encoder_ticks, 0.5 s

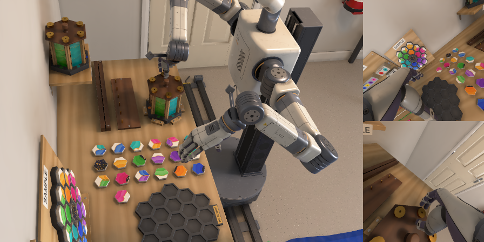R joints 125 0 -117 97 118 -100 169, 439 -25 165, 0 0 -100, 5 -100 0, 33, tips 14 23 124, 24 71 125, 6 71 125, -10 40 61, -22 39 55. L joints 86 93 -50 105 92 -89 13, 430 499 307, 0 0 -100, -100 0 0, 96, tips 15 12 123, 21 -106 124, 4 -106 125, -13 -107 122, -28 -104 102. Torso joints 625. Base. Camera 723 1140 1197, -22 -64 -74, -97 21 11
3467,2047,718,3155,3389,909,3966,33,14,23,124,24,71,125,6,71,125,-10,40,61,-22,39,55,3029,3107,1478,3244,3092,1039,2193,96,15,12,123,21,-106,124,4,-106,125,-13,-107,122,-28,-104,102,625,0,0,2048

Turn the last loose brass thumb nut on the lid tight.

3511,2177,765,3403,3069,1075,3551,34,15,22,124,24,71,125,6,72,125,-10,40,65,-21,39,59,3028,3106,1478,3244,3091,1039,2194,96,15,12,123,21,-106,124,4,-106,125,-13,-107,122,-28,-104,102,625,0,0,2048
